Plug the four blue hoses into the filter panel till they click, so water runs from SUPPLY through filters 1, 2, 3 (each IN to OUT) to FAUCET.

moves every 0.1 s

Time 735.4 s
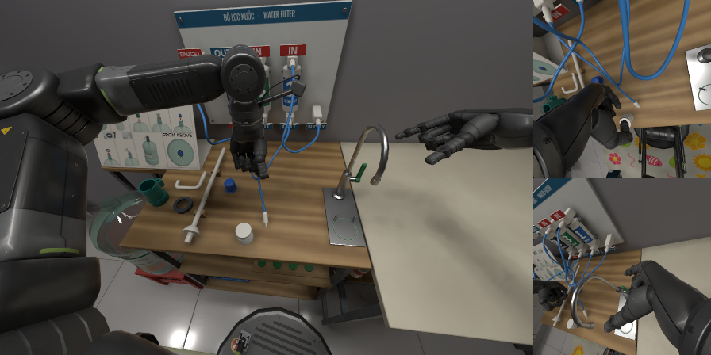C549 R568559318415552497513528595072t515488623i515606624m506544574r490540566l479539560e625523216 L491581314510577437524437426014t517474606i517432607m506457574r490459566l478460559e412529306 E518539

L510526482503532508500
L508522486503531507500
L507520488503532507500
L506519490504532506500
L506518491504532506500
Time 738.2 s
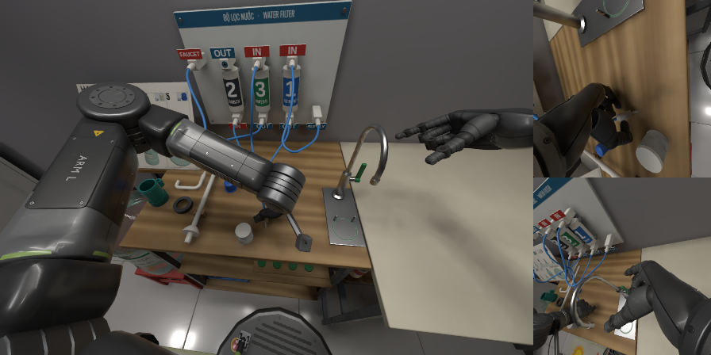C549 R568559318415552497513528595072t515488623i515606624m506544574r490540566l479539560e625523216 L491614310439579507432453444014t517474606i517432607m506457574r490459566l478460559e431538314 E518539

L493505502
hold
hold
L499501499
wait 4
Lt500496500i500504500
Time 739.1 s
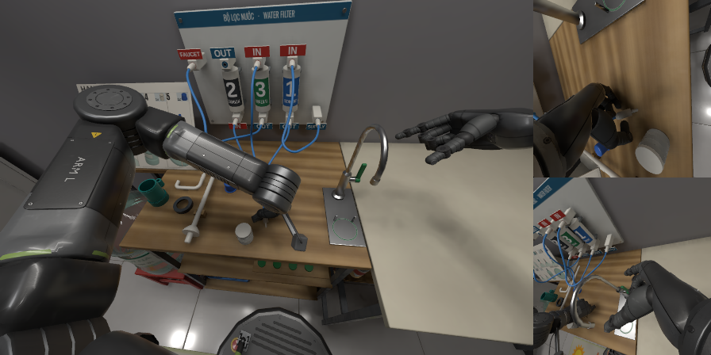C549 R568559318415552497513528595072t515488623i515606624m506544574r490540566l479539560e625523216 L489615311439579508432453444014t517474606i517432607m506457574r490459566l478460559e429538314 E518539

L499502499
Lt500496500i500504500
Li500505500
Lt500498500
Lt500498500i501505500
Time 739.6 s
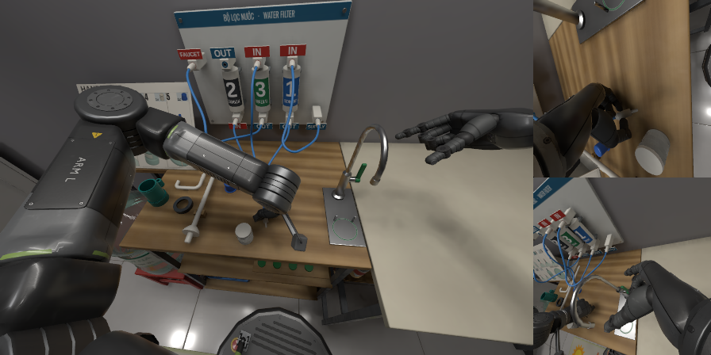C549 R568559318415552497513528595072t515488623i515606624m506544574r490540566l479539560e625523216 L489616311439579508432453444005t517469606i518439608m506457574r490459566l478460559e429539314 E518539

Lt500497500i501505500
Lt500497500i501505500
Lt500499499i500501499
L499500498t501495497i501505497m500500498r500500498l501500498
L499498498t501491495i501508495m500500497r500500497
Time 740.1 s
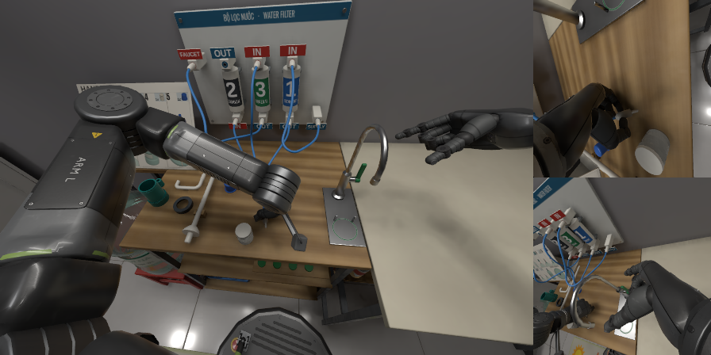C549 R568559318415552497513528595072t515488623i515606624m506544574r490540566l479539560e625523216 L489616311439579508432453444002t518467606i519442607m507457573r490459565l479460558e429539314 E518539

L501495497t501491495i501509495m500500497r500500497l501500497
L503490496t501489495i502510495m500500497r500500497
L505484494m500500497r500500497l500500498
L506481494m500500497r500500497l500500498
L506481494i501511494m500500497r500500497l500499498
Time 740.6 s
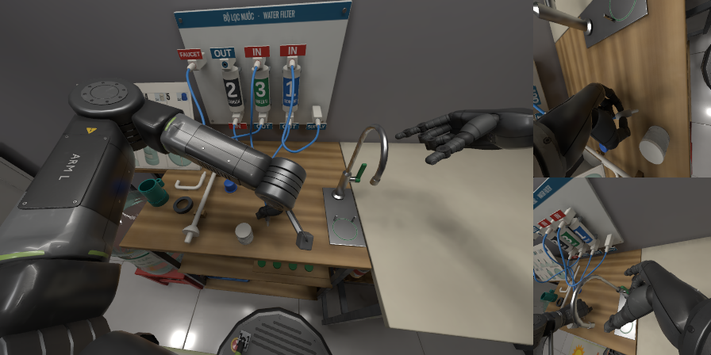C549 R568559318415552497513528595072t515488623i515606624m506544574r490540566l479539560e625523216 L491610310440579508432453444001t518466606i519442608m507457568r490459561l479460555e430536313 E518539

L505485495
L504489496m500500497r500499497l500499498
hold
hold
Lm500499498r499499499l500499498
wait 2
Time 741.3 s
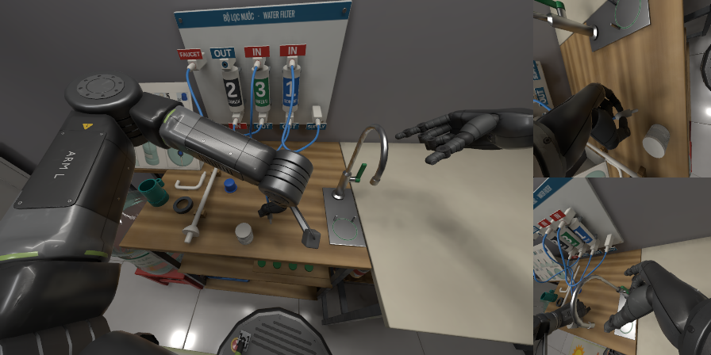C549 R568559318415552497513528595072t515488623i515606624m506544574r490540566l479539560e625523216 L493606309439579508432453444002t518466606i518442608m507456563r490458556l478458551e432533313 E518539

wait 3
L503493496498496500500t502487494i503513493m500499500r500499500l500500501
L507484493497492499500t502480488i504519487e510493499
L512475490494486498500t503478486i505521485
L514470489491482497500t503477485i505522484r500500499
L514467491488479495500
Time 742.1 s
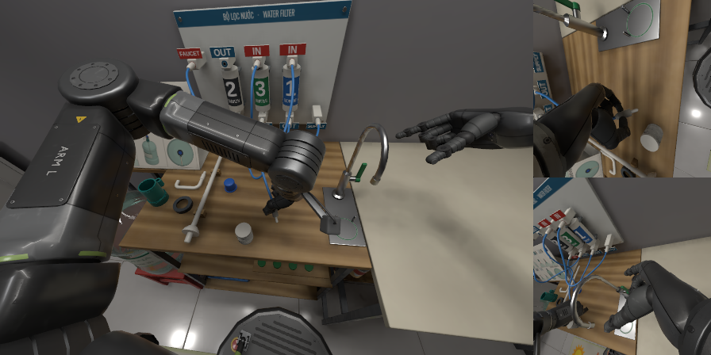C549 R568559318415552497513528595072t515488623i515606624m506544574r490540566l479539560e625523215 L497597306441580493440451437002t518466606i518442608m507455563r490457557l478458551e435529312 E518539

L513465492486478493500t503479487i505521486l501500499
L510465495485477490500t502483490i504517489m500500499r500499499
L507465497485477489500t502487493i503513492m500499498r500499498l500499498
L504464501486477488500t501489494i502511493m500500499r500499499l500500499
L502465504486478487500
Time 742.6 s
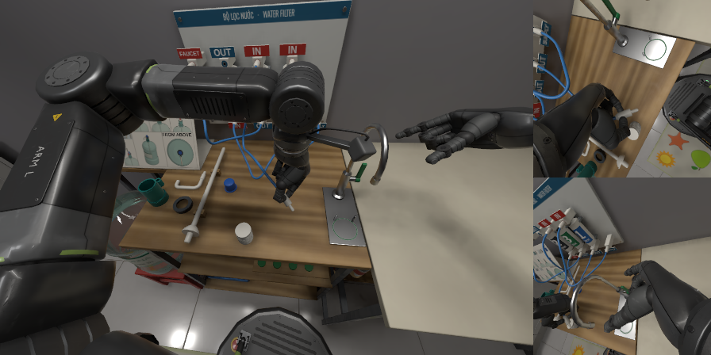C549 R568559318415552497513528595072t515488623i515606624m506544574r490540566l479539560e625523215 L502581303463582457456443430002t518466606i518443608m507454561r490456555l478457550e429527311 E518539

L499466507486478487500r500500501l500500501e480502497
L497466510486478488500t502487494i503513492m500500501e480504497
L494465512486477488500e481504497
L493465514486477488500t502486493i503514491
L490466516487476488500
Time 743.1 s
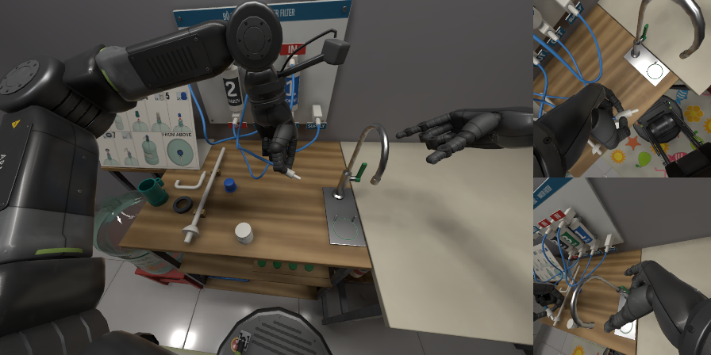C549 R568559317415552497513528595072t515488623i515606624m506544574r490540566l479539560e625523215 L503564307499573432469435430002t518466606i518443608m507455563r490456556l477458551e417527307 E518539

L489466518488476488500t502485492
L487467520488477488500i503515490
L487467522489476487500
L485469524490476488500
L484471525491475488500
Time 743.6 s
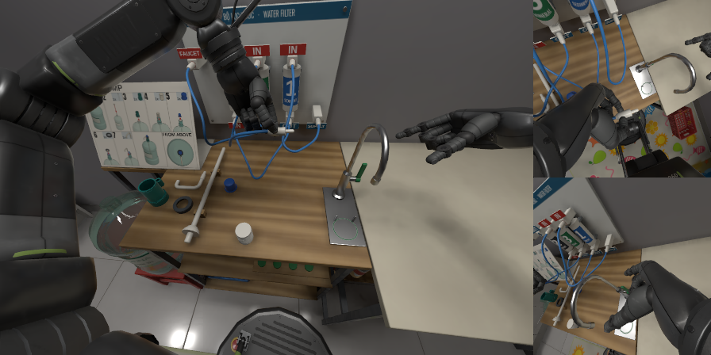C549 R568559318415552497513528595072t515488623i515606624m506544574r490540566l479539560e625523215 L499548317540556428482427434002t518466606i518443608m507455563r490456556l477458551e405529302 E518539

L482472527491475489500e486504493
L480474528491474489500e487503493
L479477529492474490500e488503493
L478481530492473492500e489503493
L478485530492473494500
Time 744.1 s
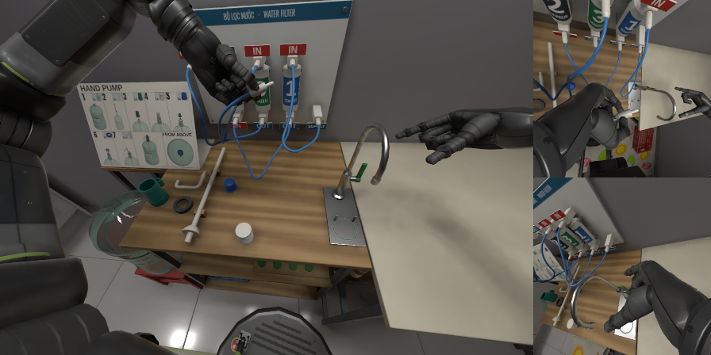C549 R568559318415552497513528595072t515488623i515606624m506544574r490540566l479539560e625523215 L492536331575538446496420440002t518466606i518443608m507455563r490456556l477458551e394530296 E518539

L479487529491472497500
L480491527490473499500
L482493526489473500500
L483496524489473500500
L483498523489473500500
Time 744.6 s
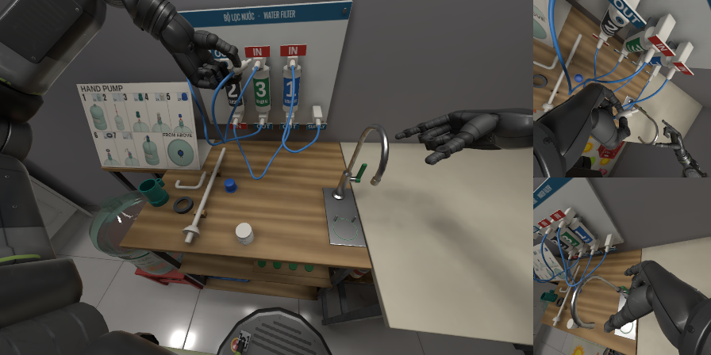C549 R568559318415552497513528595072t515488623i515606624m506544574r490540566l479539560e625523216 L483531346593529478518412457002t518466606i518443608m507455563r490456556l477458551e390530293 E518539

L484500521488473499500
L484501521488474499500
L485504521488473500500e510493506
L486505522489474501500e511490505
L486508523489475500500e514492509
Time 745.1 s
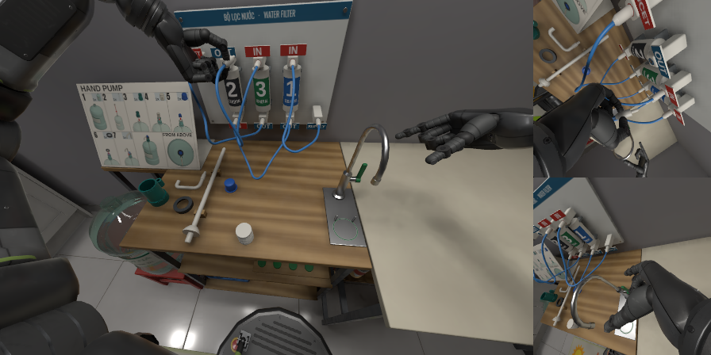C549 R568559318415552497513528595072t515488623i515606624m506544574r490540566l479539560e625523215 L476532359595528514530406485002t518466606i518443608m507455563r490456556l477458551e390528291 E518539

L485510525489478499500
L484515527490484499500
L485518526493491499500
L488517521
L492514515499499500500
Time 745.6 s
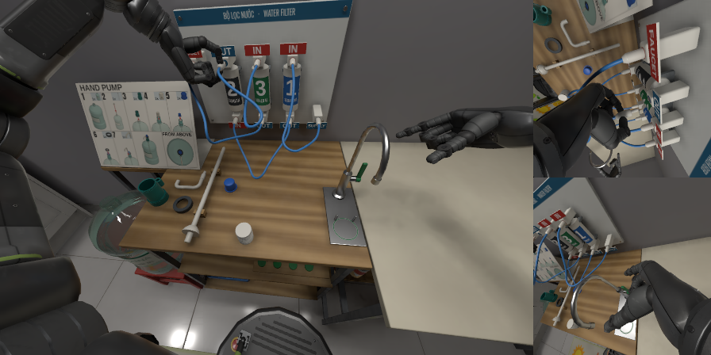C549 R568559317415552497513528595072t515488623i515606624m506544574r490540566l479539560e625523215 L469538372590530532530405505002t518466606i518443608m507455563r490456556l477458551e392528293 E518539

L496508507
hold
hold
L499500498
hold
hold
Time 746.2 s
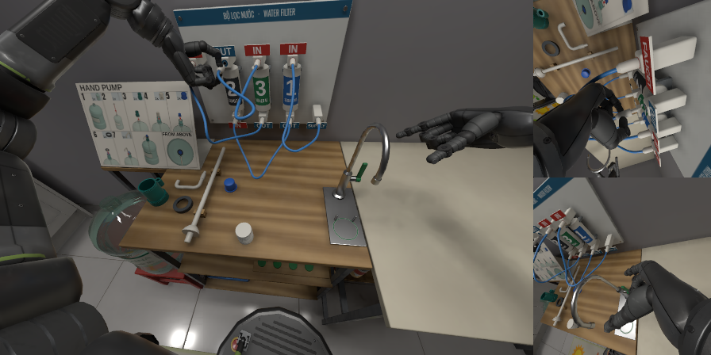C549 R568559317415552497513528595072t515488623i515606624m506544574r490540566l479539560e625523215 L468539374590530532530405505002t518466606i518443608m507455563r490456556l477458551e392528294 E518539

hold
L501500502501502500500
L501500506503503500500
L501500505503503500500
L500501502
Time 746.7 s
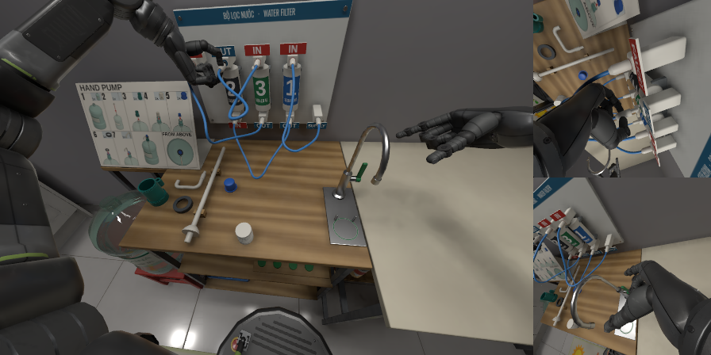C549 R568559317415552497513528595072t515488623i515606624m506544574r490540566l479539560e625523215 L468539376591529530530405501002t518466606i518443608m507455563r490456556l477458551e394528295 E518539

hold
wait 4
L500500498
L501499500
L501499502
L501500504
